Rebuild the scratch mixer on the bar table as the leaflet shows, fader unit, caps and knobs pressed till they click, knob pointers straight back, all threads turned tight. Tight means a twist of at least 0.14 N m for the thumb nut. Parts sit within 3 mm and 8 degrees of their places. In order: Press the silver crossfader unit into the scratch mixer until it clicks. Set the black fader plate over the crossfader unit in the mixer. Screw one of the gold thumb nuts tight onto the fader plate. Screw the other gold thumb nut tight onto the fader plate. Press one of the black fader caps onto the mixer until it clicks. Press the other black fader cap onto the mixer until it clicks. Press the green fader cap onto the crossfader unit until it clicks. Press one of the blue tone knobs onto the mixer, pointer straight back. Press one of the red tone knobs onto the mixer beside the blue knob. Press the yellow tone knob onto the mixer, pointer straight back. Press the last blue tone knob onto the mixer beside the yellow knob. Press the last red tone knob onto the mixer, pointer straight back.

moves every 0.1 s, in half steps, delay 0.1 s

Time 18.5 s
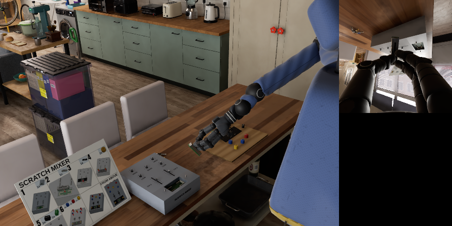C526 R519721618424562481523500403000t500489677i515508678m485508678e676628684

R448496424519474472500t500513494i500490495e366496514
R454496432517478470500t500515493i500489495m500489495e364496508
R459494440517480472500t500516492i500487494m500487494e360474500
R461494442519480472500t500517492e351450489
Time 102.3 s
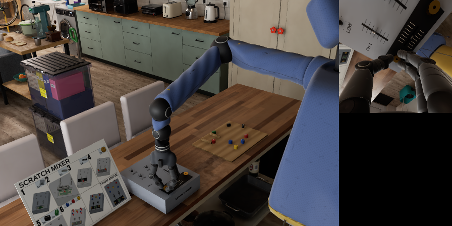C526 R481740573500600499597499475008t500483677i515512677m485515678e550613644

R548496508t500503498i500506501m500504501
R544500486t500501498i500506501m500506501
R535502475t500499499i500506501m500506501
R520500466t500491500i500509501m500509500
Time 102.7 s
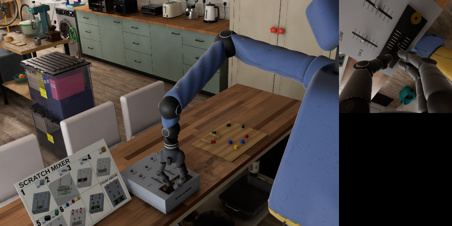C526 R491739574499600500597501475014t500481677i515517677m485519678e555609648

R508500461t500492500m500506500
R492500464i500506500
R481498471
R474496484
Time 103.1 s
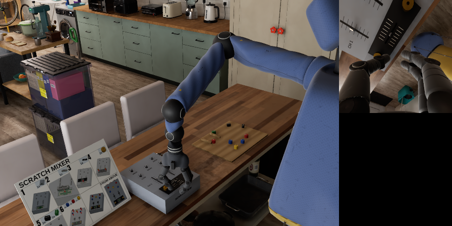C526 R491739567500600500597500475028t500475676i515525678m485525678e550610644

R470496495
R470496510t500495501
R475498522t500494502
R486500533t500492503
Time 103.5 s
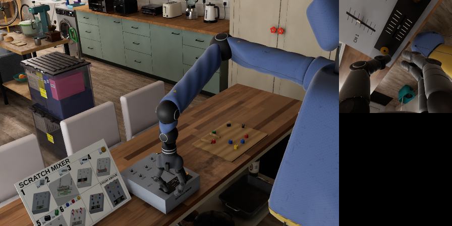C526 R486739566500600500597500475025t500478675i515526678m485525678e549610642

R499502539t500492503e516496515
R513504535t500494502e520496518
R524506524
R533502510t500501500
